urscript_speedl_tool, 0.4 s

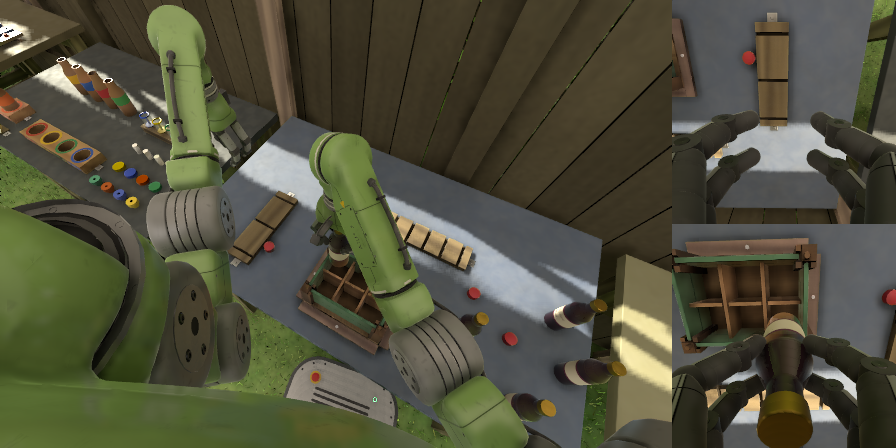R 9 572 308, 0 100 0, -87 0 50, 29, tips 20 -21 146, 18 23 146, -18 23 146, -18 -22 146. L -254 494 501, 1 100 0, -86 1 52, 42, tips 19 29 147, 18 -29 147, -18 -29 147, -18 29 146. Base. Camera 806, 0 85 52, 100 0 0

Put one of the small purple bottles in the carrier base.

speedl(in_tool([0.000, -0.003, 0.064, 0.00, 0.00, 0.00]), a=5) # right
rq_move(227) # right
set_thumb([0.000, 0.000, 0.000]) # right
set_index([0.000, 0.000, 0.000]) # right
set_middle([0.000, 0.000, -0.003]) # right
set_ring([0.000, 0.000, 0.000]) # right
speedl(in_tool([-0.001, 0.001, 0.000, 0.00, 0.00, 0.00]), a=5) # left
rq_move(170) # left
set_thumb([0.000, 0.000, 0.000]) # left
set_index([0.000, 0.000, 0.000]) # left
set_middle([0.000, 0.000, 0.000]) # left
set_ring([0.000, 0.000, 0.000]) # left
set_base([0.000, 0.000, 0.000])
